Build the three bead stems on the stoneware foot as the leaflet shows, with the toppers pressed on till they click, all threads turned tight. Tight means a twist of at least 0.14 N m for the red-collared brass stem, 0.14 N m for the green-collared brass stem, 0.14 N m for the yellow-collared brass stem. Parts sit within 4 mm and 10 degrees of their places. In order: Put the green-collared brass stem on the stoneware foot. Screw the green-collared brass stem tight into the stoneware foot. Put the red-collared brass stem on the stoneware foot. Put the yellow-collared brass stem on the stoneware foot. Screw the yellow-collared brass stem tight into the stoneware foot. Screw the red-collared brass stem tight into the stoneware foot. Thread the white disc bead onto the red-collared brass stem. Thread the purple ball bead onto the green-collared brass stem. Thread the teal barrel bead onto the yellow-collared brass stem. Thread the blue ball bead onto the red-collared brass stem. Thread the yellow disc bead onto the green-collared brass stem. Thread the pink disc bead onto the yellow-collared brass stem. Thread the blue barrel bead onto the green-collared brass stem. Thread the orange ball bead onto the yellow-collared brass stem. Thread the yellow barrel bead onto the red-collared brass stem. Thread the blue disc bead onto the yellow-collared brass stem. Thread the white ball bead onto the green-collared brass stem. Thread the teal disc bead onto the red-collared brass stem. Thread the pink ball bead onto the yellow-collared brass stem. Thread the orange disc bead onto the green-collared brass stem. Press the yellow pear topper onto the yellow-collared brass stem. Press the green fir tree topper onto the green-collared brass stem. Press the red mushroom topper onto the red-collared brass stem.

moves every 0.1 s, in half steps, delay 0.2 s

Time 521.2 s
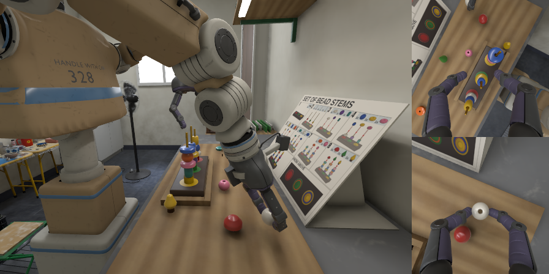C514 R530560330538592511529500404028t500477646i500522646e462469298 L494525390519592465413500451052t500535646i500466647e472445463

R448414577500492500500 L523488589502444501500i500499500
R444420586499492502500e500442530 L521492585500442500500
R441430591499492502500 L520496583500442500500
R437436594499492502500 L520498583502444501500
R435444597499492502500 L522502579502444501500
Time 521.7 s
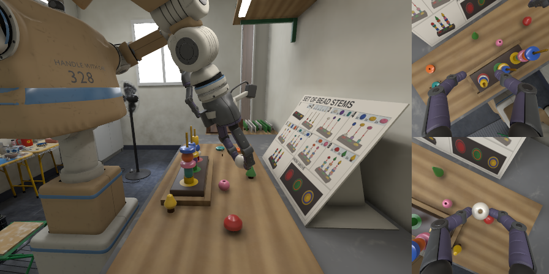C514 R518538348537592513534500406028t500478646i500522646e460454299 L500522413534592479448499414054t500536646i500465647e470441477

R435450599499492502500 L522508579501444498500e493490512
R435456599501492503500 L522514579501442498500e492484507
R436462595502492501500 L522516579500444500500e497496505
R441472586500492500500 L522520575502444501500e503506504
R447482579 L521526572502444501500e504506497
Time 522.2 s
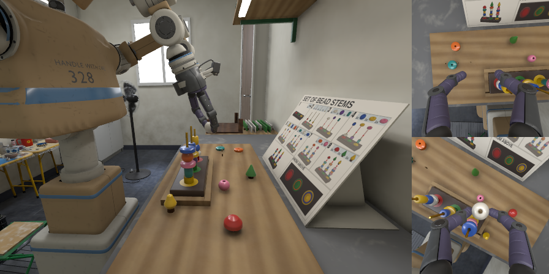C514 R502525374536592516541500409028t500478646i500522646e461443313 L507524435539592498497499400054t500536646i500465647e469439483

R456488563502496501500 L520532569501444498500e507512495
R462494550 L521540568501442498500
R474496536 L519548562500444500500
R483498523 L516556556500448500500
R489498512500498500500 L515564549501456498500
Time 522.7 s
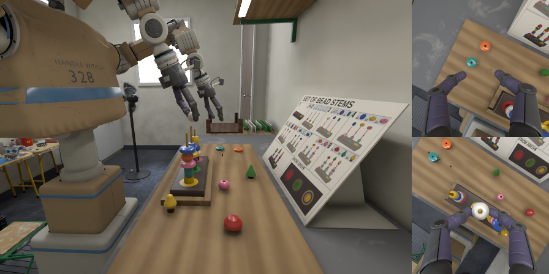C514 R490522391535592517545500411028t500478646i500522646e461438328 L513534454534592518547500412054t500536646i500465647e470442484

L512570538503464499500
L508568524501472498500
L502556513501478498500
L500542504500484500500
L497526501500490500500
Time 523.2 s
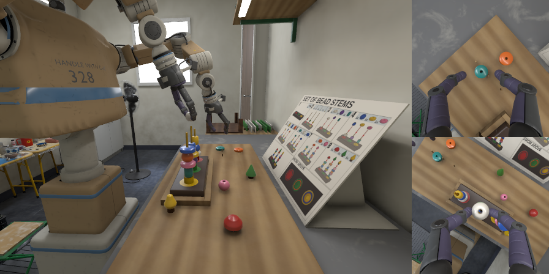C514 R489522394535592518545500411028t500478646i500522646e461438332 L516551465526592529574500433054t500536646i500465647e475455482

L496512500
hold
hold
L498496499
hold
hold
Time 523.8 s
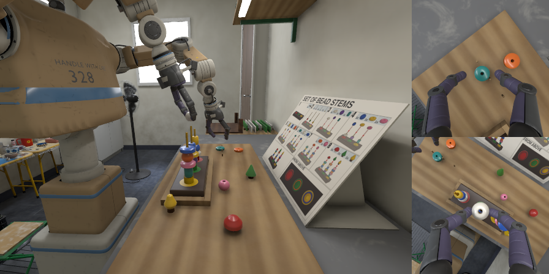C514 R489522394535592518545500411028t500478646i500522646e461438332 L517557466524592531578500438054t500536646i500465647e476461480

R497498496 L497496496
L498496495
R497498496
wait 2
R496506498
R496514498 L496500498
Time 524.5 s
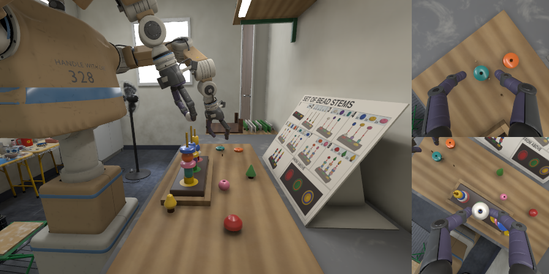C514 R489522393535592518545500411028t500478646i500522646e461438331 L517557465524592531578500438054t500536646i500465647e476461479

R496520498 L497520496
R496522498 L497540496
R496534498 L499550497
R496544498 L499546497t500495500i500505500
R498546499 L498534499
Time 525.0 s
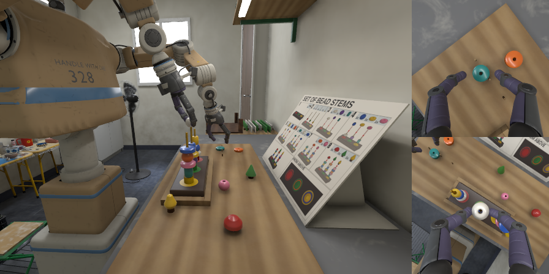C514 R489527393535592518545500411028t500478646i500522646e463441332 L517563465524592531578500438054t500536646i500465647e477464478

R499540497t500507498i500490498 L498520499t500494500i500505500
R496526498t500502499i500497499 L497508501t500494500i500505500
R496516498t500499500i500501500 L496504500t500494500i500505500
R496508500t500497500i500503500 L496500498t500494500i500505500
R498500499t500495500i500505500 Lt500498499i500502499
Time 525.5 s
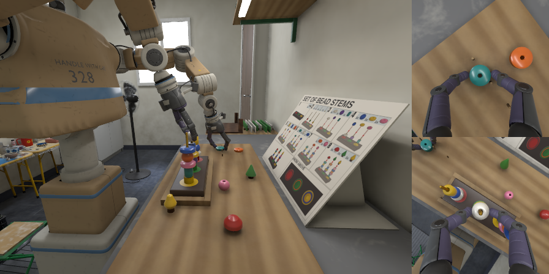C514 R489538393535592518545500411030t500477646i500523646e466449333 L517570465524592531578500438039t500528646i500472647e477470477

R498478499t500493500i500506500 Lt500494498i500508498
R499452497t500495500 L496496498t500491497i500514496
R504428493 L495478497t500489497i500515496
R514418487499502502500 L492454494500504500500t500491498i500513497
R529438475 L484426478500514500500t500495499i500508499
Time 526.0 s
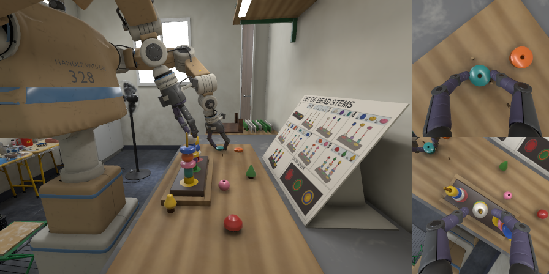C514 R489533393535592518545500411043t500470646i500529646e465446333 L517570465524592531578500438037t500526646i500473646e477470477

R544474464499500502500t500499500i500501500 L478408461500524500500t500496499i500507499
R555520455498500504500 L467402442500538500500t500495499
R560556450498500504500 L459406427502548501500t500494498i500510497
R557580451498500504500e519554481 L453414417502554501500t500493498i500511497e483430477
R549588458498500504500 L451426413500556500500t500492498i500513497e477428466
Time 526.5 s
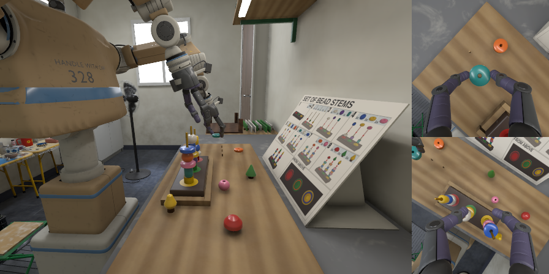C514 R500526385532593516545500411045t500469646i500530646e463442325 L512549455531592524563499422037t500526646i500472647e476457479

R540588467 L446434406500558500500t500491497i500514496e477436463
R529580475497500501500 L446446406501556503500t500490497i500515496e481454463
R518568482 L448458410501550503500e486468463
R511558488500500500500 L454468415500544500500
R505540494 L461480428500532500500t500492498i500513497
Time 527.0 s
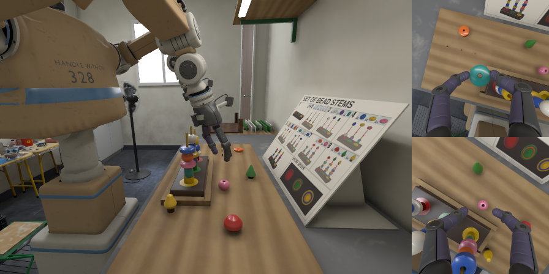C514 R512550375529595514545500411045t500469646i500531646e468458323 L498532429539592506514500401036t500526646i500473646e469438469

R502526496500500500500 L466488439499522502500t500495499i500508498
R500510500 L475494457499512502500t500496499i500506498
R497504501 L482498470500508500500
L490498485498504499500
Li500507499
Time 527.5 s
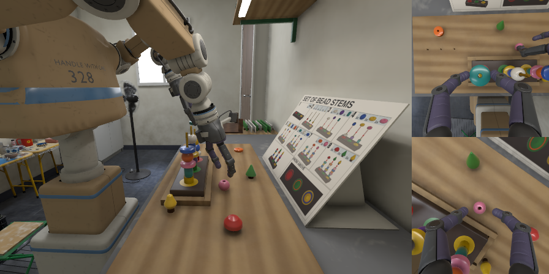C514 R513557374529595515545500411045t500469646i500531646e469463323 L491529415539592499496500400037t500526646i500473646e468436461

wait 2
R497496501
hold
R498496504 L499498502
R498496504
hold
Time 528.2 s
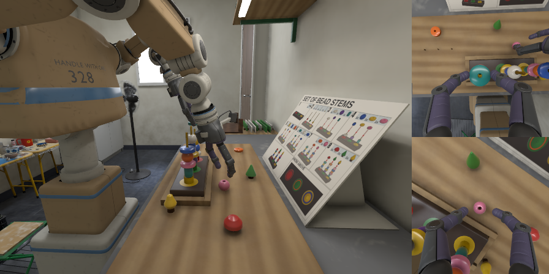C514 R513557374529595515545500411045t500469646i500531646e469463323 L490529414539592497494500400037t500526646i500472646e468436460

L496498503
hold
L497498501
L498506499
R497500501 L499514497
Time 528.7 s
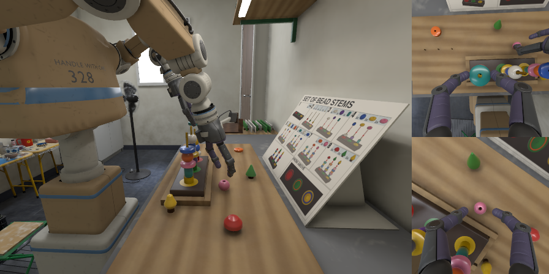C514 R513557375529595515545500411045t500469646i500531646e469463323 L491530414539592497494500400037t500526646i500472646e468436460

R497518501 L499518497
R497538501 L498520499
R497544501 L497524501
R496542500t500504500i500495500 L497526501t500496499i500505499
R496532500 L497520501t500499500i500502500
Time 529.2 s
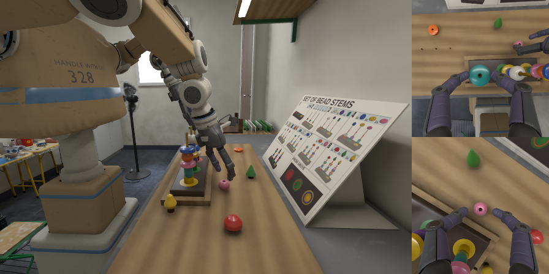C514 R513561375529595514545500411045t500469646i500531646e469466324 L491534414539592498494500400037t500526646i500472646e469439459

R498520499t500504500 L497514501t500501500i500499500
R497508501t500504500i500495500 L497508501t500503500i500497500
R497504501t500504500i500496500 L499502502t500505500i500495500
Rt500504500i500496500 L503478506t500507500i500494500
Rt500504500i500496500 L512456515500502500500t500505500i500496500
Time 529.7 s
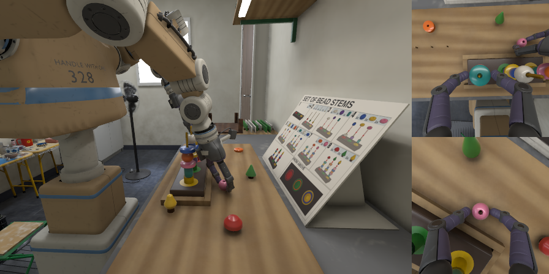C514 R513569375529595514545500411035t500473646i500525646e469471325 L491539414539592497494500400041t500528646i500471647e471443457

Rt500501500i500498500 L532456535502506501500i500498500
R497494501t500504499i500493498 L553472555502508501500
R497480501t500507498i500487496 L572498574500512500500e505508589
R497460501t500509497i500485495 L582518584498518499500t500501500i500499500
R491434500500502500500t500510497 L581536586498520499500
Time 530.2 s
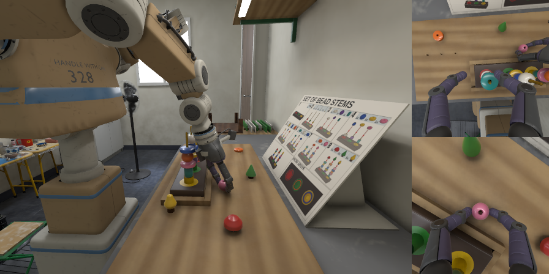C514 R513569375529595515545500411030t500476646i500523647e469472325 L498532420539592497491500400052t500534646i500466647e470439468

R485410499500504500500t500511497i500486496 L581546586500522500500
R474394498500504500500 L578550579501522498500
R463384497500506500500t500510497 L577554577501522498500e503564558
R451386495499508502500 L567552569499518497500e505566543
R445392494499508502500 L561550561499516497500e505556525
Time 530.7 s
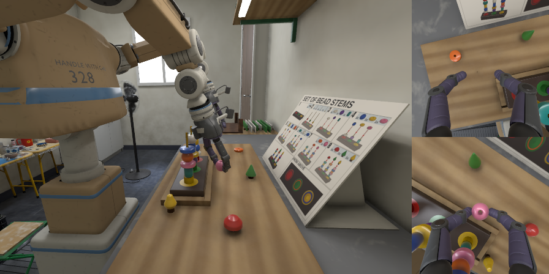C514 R510551375530594514543500410027t500478646i500522646e468459321 L520542442537592490474500404053t500535646i500465647e471449490

R441412492499506502500 L546540547499512497500
R441426492 L538532536501508498500
R446446492499504502500 L525520522
R449464494 L515514515500502500500
R460480495 L507506508
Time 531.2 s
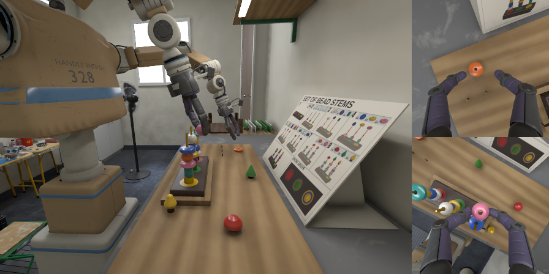C514 R497526373531594512539500408027t500478646i500522646e461442316 L535555457536592485462500408053t500535646i500465647e472461497

R471492496 L502500501
R481498497
R492498498
L496496498
hold
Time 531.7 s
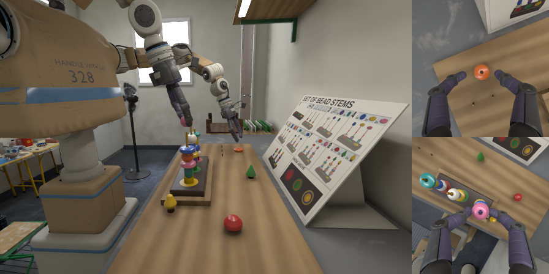C514 R488522372530595512537500407027t500478646i500522646e459437314 L537557459535592485461500408053t500535646i500465647e472463497

hold
hold
R496498498 L497496496
R496500498
hold
R496498498
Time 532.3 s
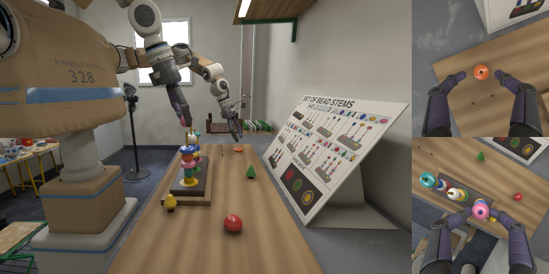C514 R488522372530595512537500407027t500478646i500522646e459437314 L537557459536592485461500408053t500535646i500465647e472463497

hold
L496496498
R496502498
R496508498
R496516498 L498508499
R496520498 L496530500
R498524499 L496548500
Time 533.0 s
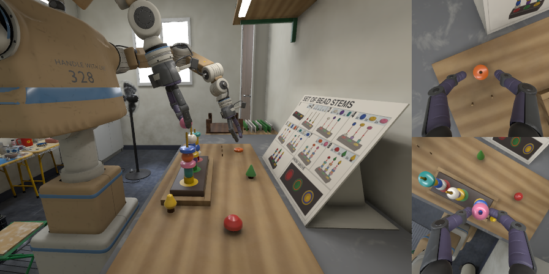C514 R488523372530595512537500407027t500478646i500522646e459438314 L537557459536592485461500408053t500535646i500465647e472463497

R498528499 L496552500
R498528499 L498540499499500497500t500495500i500505500
R496528498 L496526498
R496522498t500505499i500492498e505512503 L496514498t500495500i500505500
R496516498t500501500i500499500 L496506498t500495500i500505500
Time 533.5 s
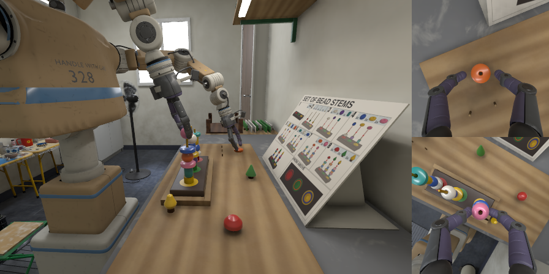C514 R488530372530595512537500407027t500478646i500522646e462443315 L537568459536592485461500408052t500534646i500466647e473470495

R496510498t500498500i500502500 Lt500495500i500505500
R496508498t500496500i500504500 L498498499t500495500i500505500
R497490496t500493500i500507500 Lt500499500i500502500
R496462495501498498500 Lt500496499i500506499
R492448485500490500500 L496488498t500492498i500512497
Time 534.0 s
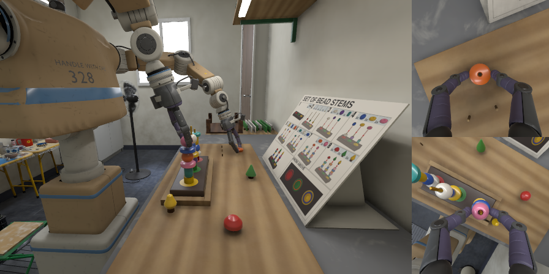C514 R488535372530595512537500407032t500475646i500524647e463445316 L537570459536592485461500408039t500527646i500472647e473472495

R484454467499480502500 L495470497t500489497i500516496
R477480449498472504500 L489444487500502500500t500491497i500513496
R472518438498464504500 L480422474t500495498i500508498
R472554438498456504500t500503499i500496499 L469410456502502501500t500496499i500507498
R473576443497450505500t500507499i500490498 L455404440502504501500
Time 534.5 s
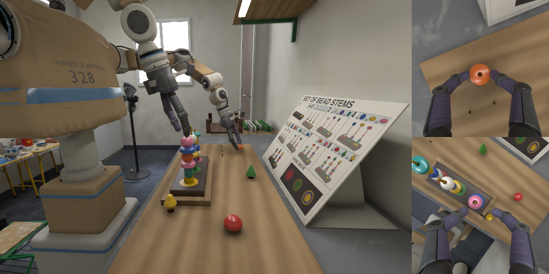C514 R485527366528595515549499413044t500469646i500530647e458441306 L536564458536592484460500408036t500526646i500473647e473468496

R479582455497452505500t500502499i500496499 L443408427500508500500t500494499i500509498
R485576468496456503500t500499501i500502501e498554470 L438418420499508502500t500493498i500510497
R490568477497464501500 L436428415501508503500t500492498i500511497
R492560485497474501500i500503501 L432434410502508501500t500491497i500513496
R494548490497482501500i500501500 L428442406500508500500t500490497i500514496e498450440
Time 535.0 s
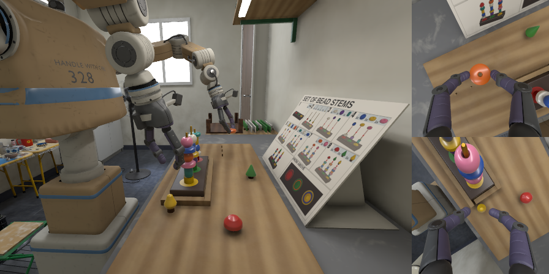C514 R480545353516596522579500439036t500473645i500525646e455455290 L525542442536592483456500410037t500527646i500473647e471453495

R496532495498488499500 L428448406499508502500e496454435
R496520498 L428454406499508502500t500492498i500512497e497464428
L428460406502508501500t500495499i500507498
L432468410500508500500t500496499i500506499
L436476419499506502500
